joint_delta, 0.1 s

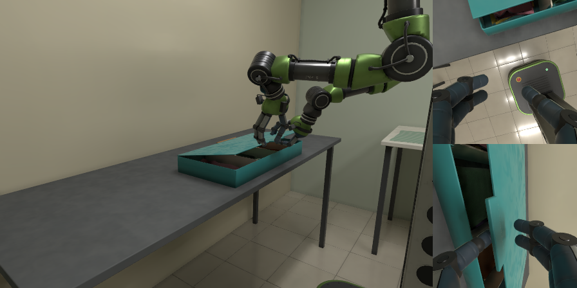R joints -36 -17 93 -15 -61 46, 443 -86 141, 87 -6 -49, 49 -4 87, 24, tips 0 -21 145, 12 20 147, -12 20 147. L joints 10 -17 111 38 -108 58, 351 193 192, 15 -5 -99, -43 -90 -2, 44, tips 0 31 145, 12 -30 147, -12 -30 147. Torso joints 838. Base. Camera -30 1049 399, 55 -80 -23, -82 -57 0

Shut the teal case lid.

R500505481504507501499t500501500i500500500m500500500 L500500500500500500501t500500500i500499500m500500500 B500500500
